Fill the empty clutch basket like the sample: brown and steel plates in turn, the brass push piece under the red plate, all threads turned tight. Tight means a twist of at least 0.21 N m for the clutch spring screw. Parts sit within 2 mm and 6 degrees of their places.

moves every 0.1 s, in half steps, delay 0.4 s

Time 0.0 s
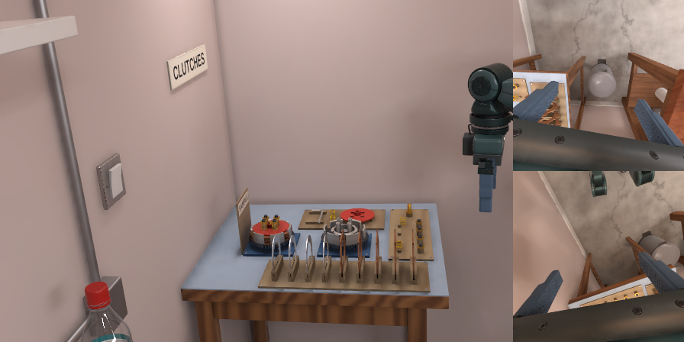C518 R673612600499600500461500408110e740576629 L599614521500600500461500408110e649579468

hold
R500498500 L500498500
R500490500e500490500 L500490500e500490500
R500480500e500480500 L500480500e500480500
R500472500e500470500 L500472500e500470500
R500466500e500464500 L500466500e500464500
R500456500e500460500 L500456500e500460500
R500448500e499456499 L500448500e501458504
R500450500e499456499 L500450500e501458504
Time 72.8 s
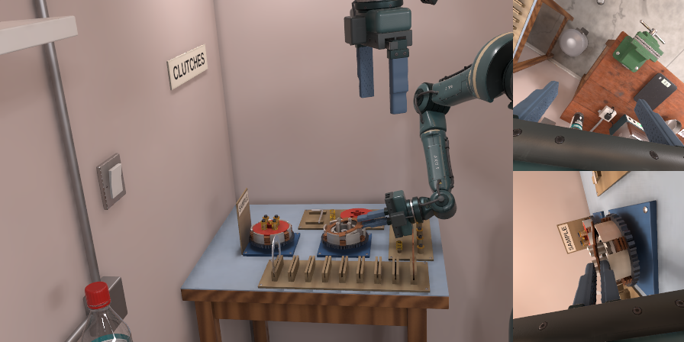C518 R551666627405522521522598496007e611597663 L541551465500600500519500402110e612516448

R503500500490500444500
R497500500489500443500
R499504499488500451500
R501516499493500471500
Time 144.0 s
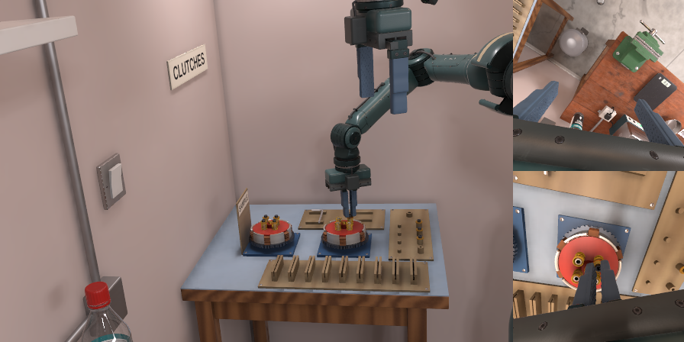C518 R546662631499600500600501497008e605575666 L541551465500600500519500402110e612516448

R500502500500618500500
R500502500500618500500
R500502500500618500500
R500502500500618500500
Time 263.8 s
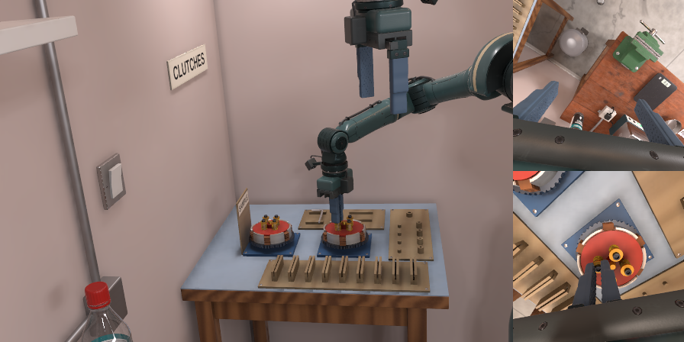C518 R537663626499600500582501557008e602593661 L541551465500600500519500402110e612516448

R500500500500618500500
R500500500500620500500
R500500500500618500500e499502499
R500500500500618500500
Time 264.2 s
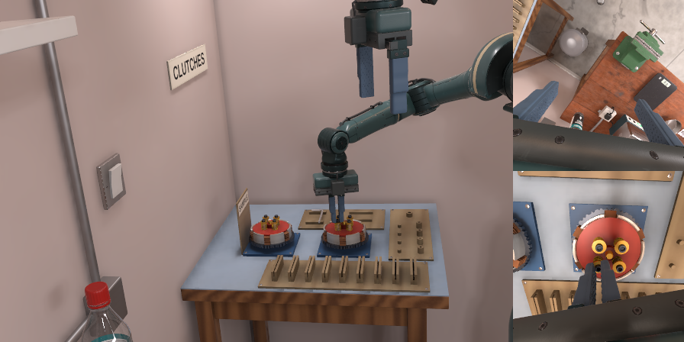C518 R537663626498600500596501472008e603595661 L541551465500600500519500402110e612516448

R499500501500618500500
R499500501500620500500
R499500501500618500500
R499500501499618501500
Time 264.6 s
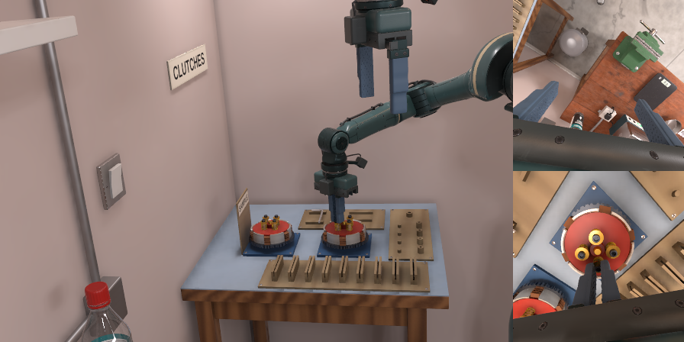C518 R537663626498600500549501413008e603596661 L541551465500600500519500402110e612516448

R499500501499620501500
R499500501500618500500
R499500501500618500500
R499500501500618500500e501506499
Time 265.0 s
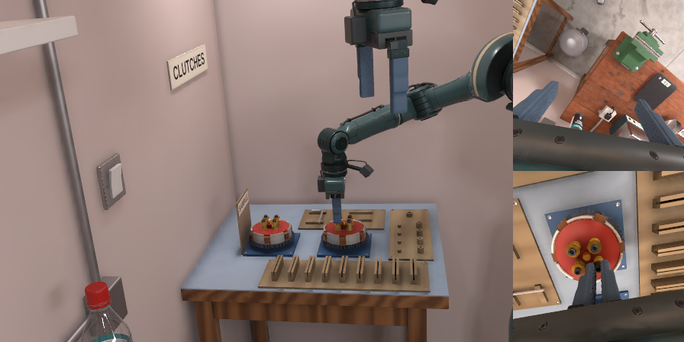C518 R537663626499600500462499407008e604598660 L541551465500600500519500402110e612516448

R499500501500618500500
R499500501500620500500
R499500501500602500510
R499498501501520501507
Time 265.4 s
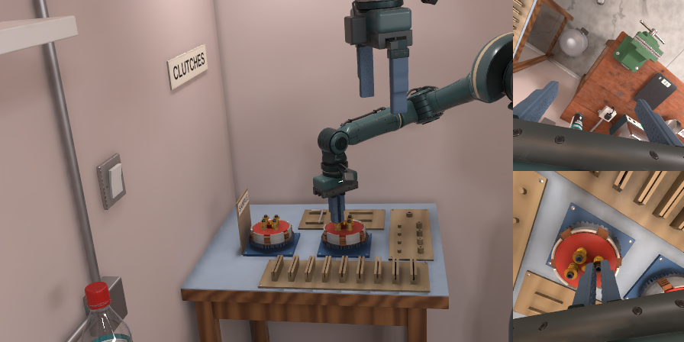C518 R537663626499600500405499470008e605600659 L541551465500600500519500402110e612516448

R500498500500432500500
R501498499500390500500
R500498500500382500500
R500500500500380500500
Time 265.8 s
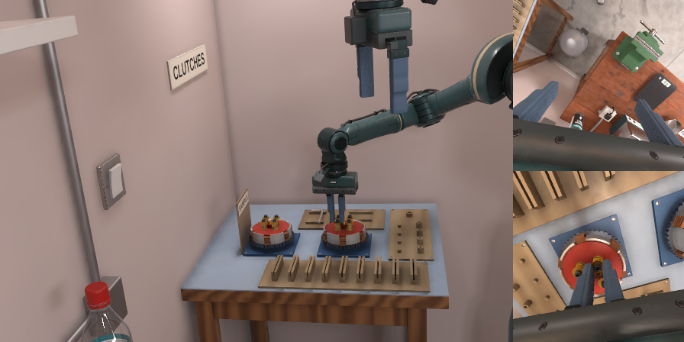C518 R537663626498600500404498528017e605602659 L541551465500600500519500402110e612516449

R500500500500382500500
R500500500500384500500
R501500499500382500500
R500500500500382500500
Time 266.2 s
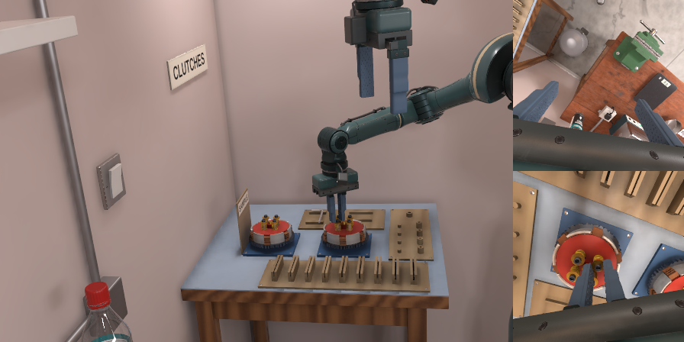C518 R537663626498600500416499445015e604600660 L541551465500600500519500402110e612516449

R500500500500382500500
R500500500500382500500
R500500500500382500500
R500500500500382500500
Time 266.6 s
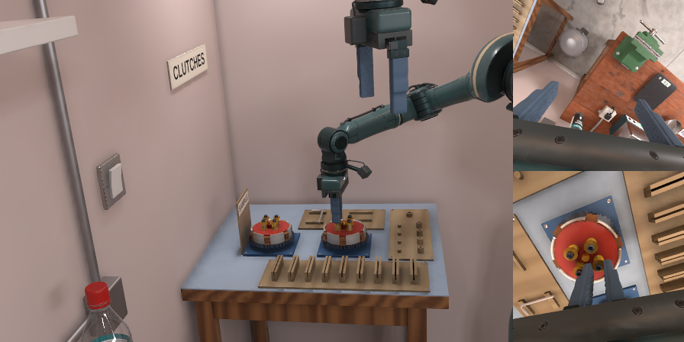C518 R537663626499600500500500400015e604598660 L541551465500600500519500402110e612516449

R500500500500382500500
R500500500500382500500
R500500500500382500500e497486503
R500500500500382500500
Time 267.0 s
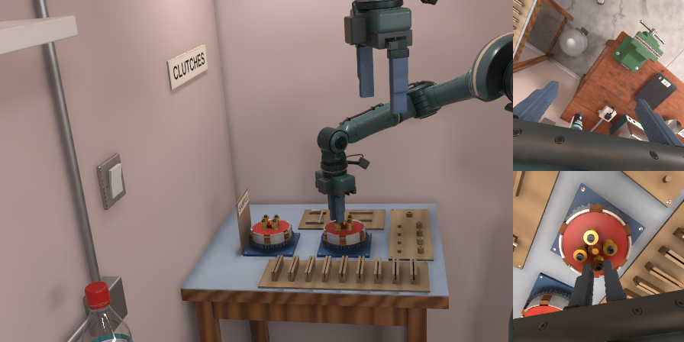C518 R537663626499600500578501437015e603596661 L541551465500600500519500402110e612516449

R500500500501382501500
R500500500500382500500
R500500500500382500500
R500500500500382500500
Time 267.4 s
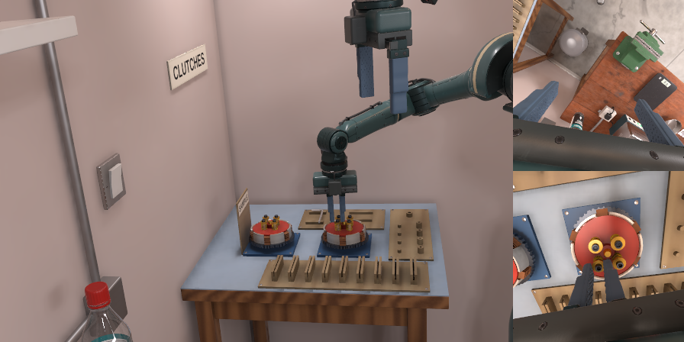C518 R537663626499600500600501510015e602594661 L541551465500600500518500402110e612516448

R500500500500382500500
R500502500500382500500
R500502500500396500484
R500502500500480500500
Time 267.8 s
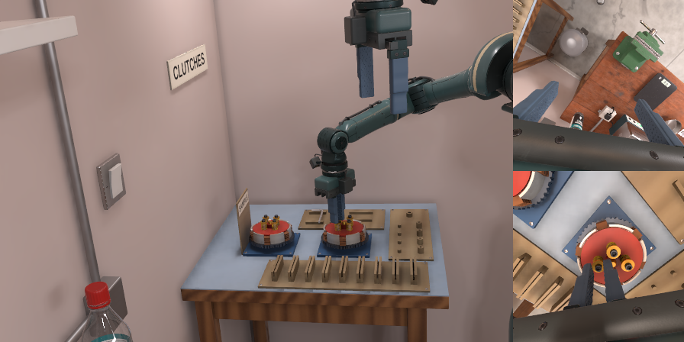C518 R537663626499600500555500583015e602593661 L541551465500600500519500402110e612516448

R500502500500570500500
R500502500500610500500
R500502500499618501500
R500502500499618501500
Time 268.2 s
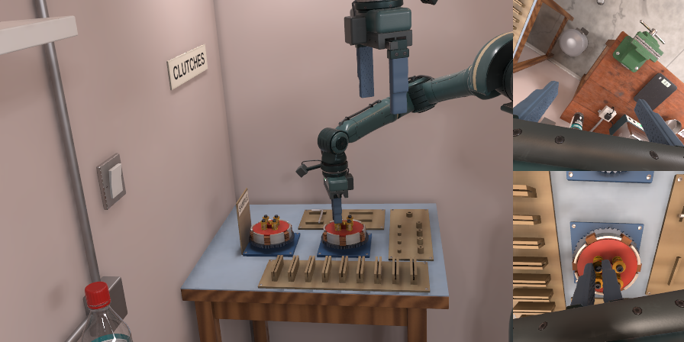C518 R537663626499600500500500600008e602592661 L541551465500600500519500402110e612516448

R500502500500618500500
R500502500499620499500e499502499
R500502500499618499500
R500502500500616500500
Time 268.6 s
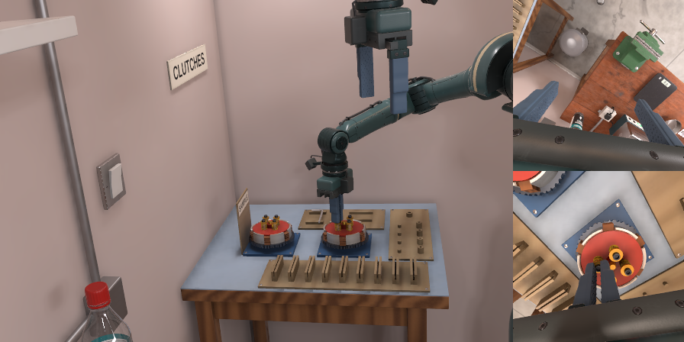C518 R537663626498600500575502566007e603593661 L541551465500600500519500402110e612516448

R500502500500620500500
R500502500500618500500
R500502500500618500500
R500502500500618500500
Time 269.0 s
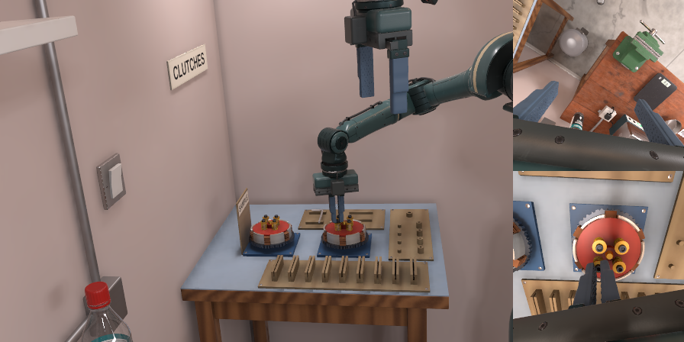C518 R537663626499600500599501483007e603594661 L541551465500600500518500402110e612516448

R497502500500618500500
R499502501500618500500
R499502501500618500500e499504499
R499502501500618500500
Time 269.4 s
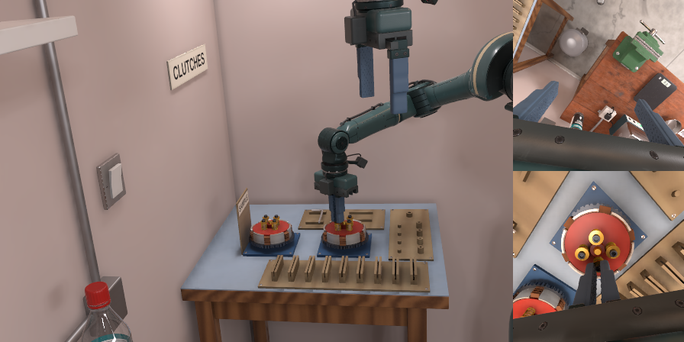C518 R537663626498600500538501408007e603596660 L541551465500600500519500402110e612516448

R499502501499618501500
R499502501499618501500
R499502501500618500500
R499502501500618500500
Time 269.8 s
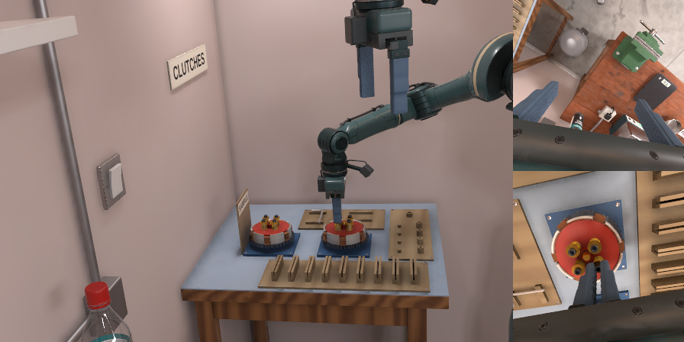C518 R537663626499600500452499412007e604598660 L541551465500600500519500402110e612516448

R499502501500618500500
R499502501500618500500
R499502501500612500500
R499502501500570500500
